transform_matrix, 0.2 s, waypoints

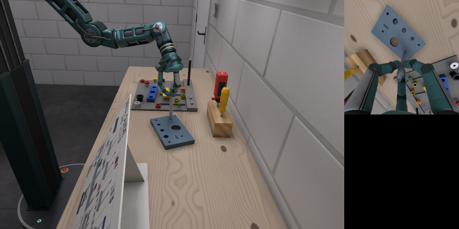R 617 -159 152, 7 -12 -99, -50 86 -14, 8, tips 0 -12 152, 11 6 152, -11 6 152. Base. Camera 566 -1008 547, 6 86 -51, 100 -4 4
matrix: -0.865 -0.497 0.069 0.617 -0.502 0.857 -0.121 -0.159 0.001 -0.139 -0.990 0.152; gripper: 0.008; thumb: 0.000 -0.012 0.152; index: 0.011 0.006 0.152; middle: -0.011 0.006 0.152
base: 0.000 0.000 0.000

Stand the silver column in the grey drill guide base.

matrix: -0.984 -0.175 0.019 0.617 -0.176 0.974 -0.144 -0.158 0.006 -0.146 -0.989 0.152; gripper: 0.000; thumb: 0.000 0.002 0.144; index: -0.008 -0.005 0.139; middle: 0.007 -0.007 0.139
